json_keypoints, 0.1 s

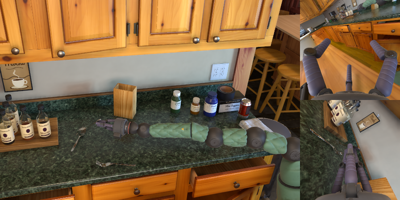R 358 -1089 132, 27 -96 -4, 1 -4 100, 10. L 486 69 135, 6 -100 -7, -99 -7 11, 102. Camera 1432 -213 1133, -75 -41 -53, -50 86 4
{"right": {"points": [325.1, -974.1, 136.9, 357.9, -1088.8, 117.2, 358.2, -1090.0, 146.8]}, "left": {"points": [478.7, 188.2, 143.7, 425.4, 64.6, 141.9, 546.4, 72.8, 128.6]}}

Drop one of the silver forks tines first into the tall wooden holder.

{"right": {"points": [325.8, -973.9, 134.1, 358.1, -1089.0, 119.3, 358.3, -1089.8, 139.2]}, "left": {"points": [478.7, 188.0, 143.6, 425.4, 64.4, 141.9, 546.4, 72.6, 128.6]}}
